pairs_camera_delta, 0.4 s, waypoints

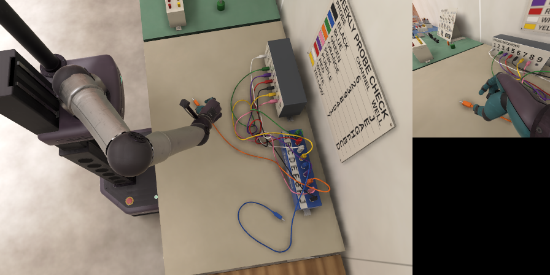R -13 -128 1210, -32 -19 93, 79 -60 15, 14, tips 15 26 125, 16 67 125, 6 44 74, -10 40 66, -21 39 60. Base. Camera 1168, -5 -33 -94

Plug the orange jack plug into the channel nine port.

position x=-3 y=+6 z=+19 rotation rx=+0.2 ry=-0.8 rz=-0.3 grip=+1 thumb thumb_x=+0 thumb_y=+0 thumb_z=+0 index index_x=+0 index_y=+0 index_z=+0 middle middle_x=+0 middle_y=+0 middle_z=+1 ring ring_x=+0 ring_y=+0 ring_z=+0 little little_x=+0 little_y=+0 little_z=+0 | base forward=+0 left=+0 turn_left=+0.0
